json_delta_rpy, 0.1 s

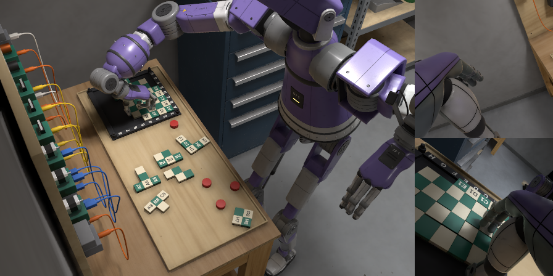R 349 -421 39, 0 1 -100, -98 19 0, 62, tips 15 9 125, 24 86 126, 6 85 125, -10 42 61. L 302 385 433, 0 0 -100, -100 0 0, 96, tips 15 12 123, 21 -106 124, 4 -106 125, -13 -107 122. Base. Camera 914 570 1260, -42 -47 -77, -76 65 2

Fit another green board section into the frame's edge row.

{"right": {"grip": 0.65}}
